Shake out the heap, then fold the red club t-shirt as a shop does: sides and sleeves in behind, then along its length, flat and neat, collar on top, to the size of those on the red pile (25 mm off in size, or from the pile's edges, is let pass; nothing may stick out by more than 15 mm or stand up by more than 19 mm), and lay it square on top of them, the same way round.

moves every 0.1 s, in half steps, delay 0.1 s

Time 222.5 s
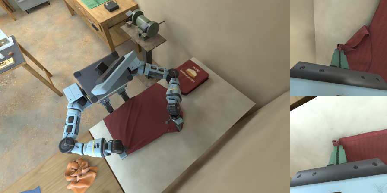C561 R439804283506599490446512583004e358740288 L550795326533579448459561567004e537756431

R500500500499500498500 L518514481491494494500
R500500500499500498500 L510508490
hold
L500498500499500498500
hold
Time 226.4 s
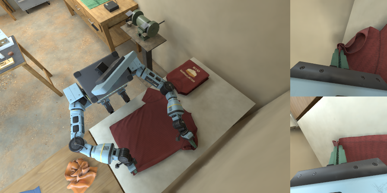C561 R462803253527586458453550573004e372743290 L573795295556545431472589535004e527764408

R496484505499496498500 L484454522504502505500
R494484509496498498500 L479454528508502507500
R493486510 L474462535510502507500
R492488509496500498500 L470470540510504507500
R493490510 L470474543509504508500
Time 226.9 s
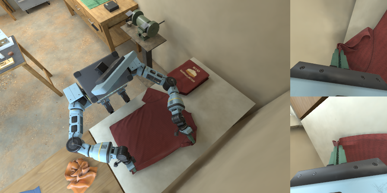C561 R461799256529585456453553570004e368741289 L567784304551554433467584543004e533758417

R491492512498500497500 L467480545510504510500e519478538
R491494512498500497500 L465486547512504509500
R491494512496500498500 L465490549513502508500
R491496514496500498500 L465494549513502510500
R491496514495500496500 L465496549513504510500
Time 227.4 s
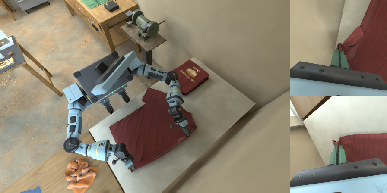C561 R458798259531582453454557569004e364741289 L558780318544565438462576552004e537754427

R490498513 L463496551513504510500
R491498512496500498500 L463498551514504509500
R491498512495500496500 L465502549514504509500
R490500513 L465506549513504510500
R491502514498500497500 L463508551513504510500e506486531
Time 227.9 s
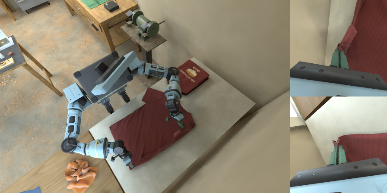C561 R456797262533580450456560567004e360741289 L549780330537574444458567561004e539752436

R492502513495500496500 L463510551514502509500
R491504512 L463512551514502509500
R490504513496500498500 L463516548514504509500
R491504514496500498500 L466518548513504508500
R492506513496500498500 L465522549513504508500
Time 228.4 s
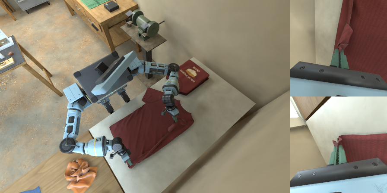C561 R454798266535577447457563564004e357742289 L539784344530583453455555570004e540750444

R491506512496500498500 L466524548512504509500
R491508512496500498500 L468526544512502509500
R493508510496500495500 L468530544513502508500
R493510510e493504500 L470538540512502506500
R493514510496500498500e494500499 L474544535510502507500
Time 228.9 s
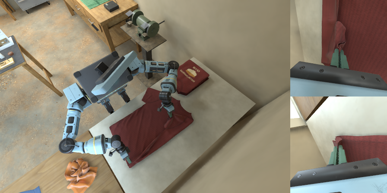C561 R451800269537575445459566562004e355744289 L530792356523590462454544577004e540751451

R496514508e497504500 L477548530509502506500
R496516505 L482550523506502505500
R497512502499500498500 L489542516505502504500
R497512502 L493534510
L496518505
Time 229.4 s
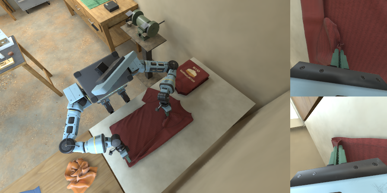C561 R450804270538573443459568561004e354746289 L526804362519593467454538580004e539754454

hold
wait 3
R498500501 L500500503
R496500505 L499502508e500492507
R492502509 L495504514
R488502511 L495504516
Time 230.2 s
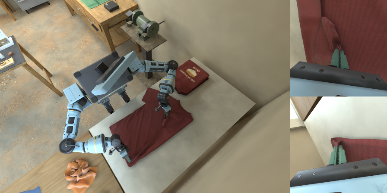C561 R450804271538573443459568561004e354746289 L526804364519592467454538580004e539753456

R487502510 L494506519503500500500
R489502508 L496504518
R492502509 L496504515
R493502508 L496502511
hold
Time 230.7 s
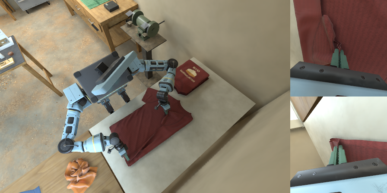C561 R447804274538573443459568561004e352746289 L524806368519593468454537580004e538753459

hold
L500502500
hold
hold
hold
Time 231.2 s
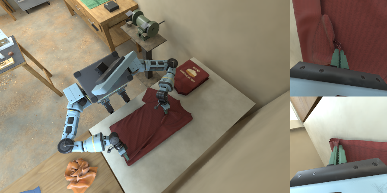C561 R447805274538573443459568561004e352746289 L524806368519593468454537580004e538753459

hold
R500500500500498500512 L500500500500500500530
hold
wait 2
R498498501500502500509 L501498502
R494494505 L498490507
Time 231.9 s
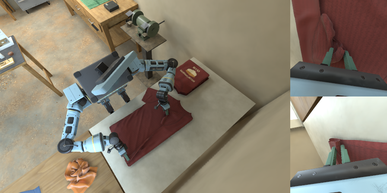C561 R447805274538573444459568561022e351746289 L524806368519593468454537580034e538753460

R488490514500500500511 L492482513500500500505
R481482522500498500500 L489472518501500502500
R474478532501498502503 L486462521
R471478535505500504500 L484458522505500504500
R469480536506500505500 L485458524508500504500
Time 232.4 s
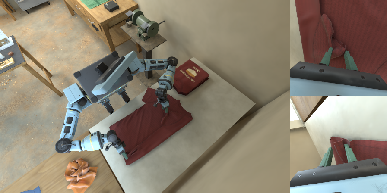C561 R442800280538574444458567561038e347744289 L522798373518593469453536581039e538749463

R472480536508500507500e487480500 L484462522509500506500
R471478537512500509503e490474500 L485464524509498506500
R472476536516500511500 L485466524509494506503
R473474538520500513500 L484466525509494506500
R475472536521500514500 L484468525509494506500
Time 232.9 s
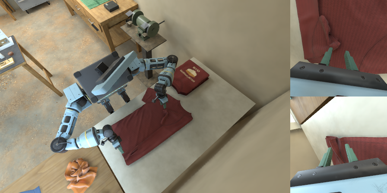C561 R433793291531584455453555569042e343738289 L517787380513597478449526582042e539745463

R477470535518500514500 L485472526508492507500
R477468535518500514500 L485472526508492507500
R477466535518500514500 L482472526509494506500
R479466531520498513500 L482474526509494506500
R481466532520498513503 L482478526509494506503
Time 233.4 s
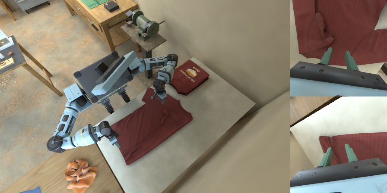C561 R427784301520594471446535577042e343732290 L512779387509599486442517580042e539742463

R481464532518500514500 L485480526509494506500
R483462530517500512500 L485482526506494505500e498482507
R487468522514500509500 L487486520505494504500e499486506
R492478516510500507500 L491490514505496504500
R496490508
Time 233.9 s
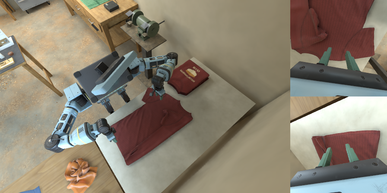C561 R423776307512598484443520580045e344727290 L509775393506599492438510578045e539740464

R498496501501500502500 L500500503
hold
R500500500
R502502499500500500496 L500500497
R510504487501500502500 L505502486501496502500
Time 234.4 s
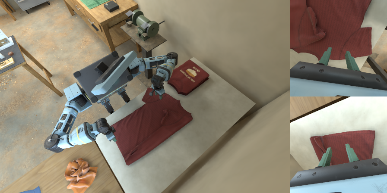C561 R423775308510598486443518580042e344727290 L509775394505600493438509578045e539740464

R518506474501500502493 L509506476501494502497
R529512458502500503500 L514510459501490502500
R536518448504500502493e526502498 L517514450502488503500
R538522444504500502500 L518518444502486503500
R538524444504500502493 L515522444502486503500
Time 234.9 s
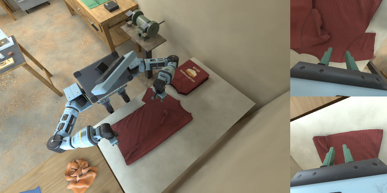C561 R429778298508599488443514581026e349729289 L512778384503600496431506572042e540743453

R537526447 L512524443502486503500
R537528447502502503493 L511526442502486503500
R537532447502502503500 L508528441502486503500
R536534448504500502496 L505530441502484503497e495512444
R533534447505500504500 L504532442502480503500e493508445
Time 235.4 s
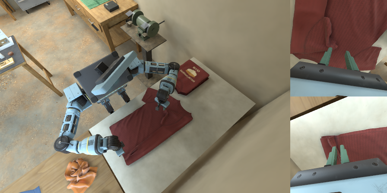C561 R441787282505600493443509582007e360733289 L515786366500600499421501561039e540747438

R533534447505500504500 L503532440501478502500
R533536450505500504500 L501536439500476500500
R529540455506500505493 L499540443499474498500
R521548469506500505500 L496542458499476498500
R511556484504500502500 L495542474500482500500
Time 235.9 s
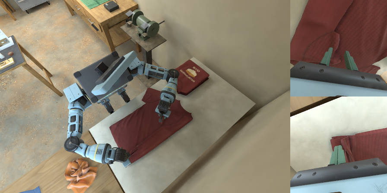C561 R448798270500600499443501582000e373739290 L514796351500600500409500542039e537752425

R502552496501500502500 L496532488498490501500
R497538502 L498518497
R498520504 L500508500
hold
hold
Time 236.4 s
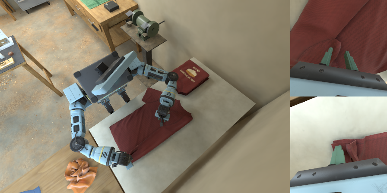C561 R448807270499600500443500582000e374743291 L514801350500600500407500538039e536754424

hold
R495500506
R489500516
R482500523
R478500527500500497500
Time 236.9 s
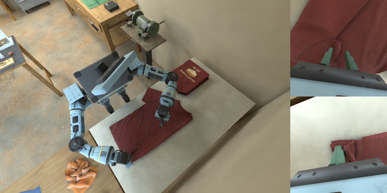C561 R446807273500600500443500582000e371743290 L514801350499600500407500538039e536754424

R477500530e465492494
R477500530
R479500531
R477502532
R476500531
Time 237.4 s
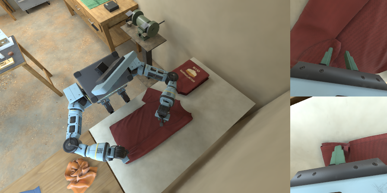C561 R439807282501600500443501582000e362742289 L514801350499600500407500538039e536754424

R477500530
R477500530
R479500531
R479496531
R477490530
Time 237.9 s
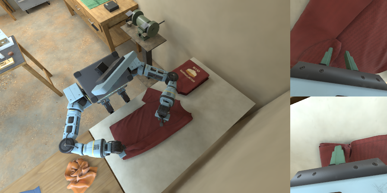C561 R434806289501600500443501582000e356742288 L514801350499600500407500538039e536754424

R480484527
R482482526501500502510
R482480526501500502508
R484478525500500500505
R484474522
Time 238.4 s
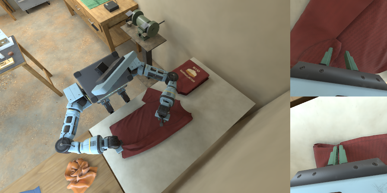C561 R429801297501600500443501582009e351740289 L514801350499600500407500538039e536754424

R486472521500500500507
R487470520
R489470518501500502504
R488468517e493478500
R491468514
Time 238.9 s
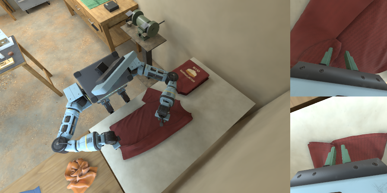C561 R425793302500600500443500582018e348736289 L514801350500600500407500538039e536754424

R494474512
R496482508
hold
R500496500500500500503
R500500500
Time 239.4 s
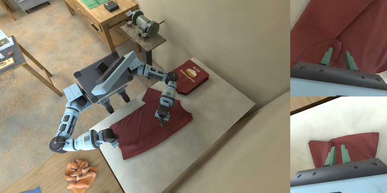C561 R424789303500600500443500582021e348734289 L514801350500600500407500538039e536754424

hold
hold
R500500500
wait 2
R506500491
R514500482500502500500
R523500470500506500500
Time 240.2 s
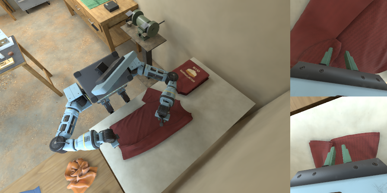C561 R426789301500600500444500583021e349734289 L514801350500600500407500538039e536754424

R528502461500508500503
R530504457500508500500 L500500500502500499500
R530504460500508500500
R529504458499508498500
R529506458499508498505
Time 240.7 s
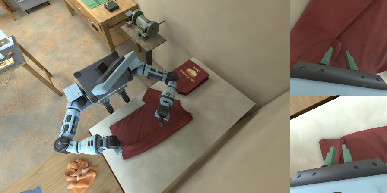C561 R434790289500600500451500587029e355735288 L514801350500600500407500538039e536754423

R529510458500510500500 L502500499
R530512460500512500500 L502502499
R528516461500510500500e527500502
R525522464497508500500 L500504500
R521530469497506500500 L500506500
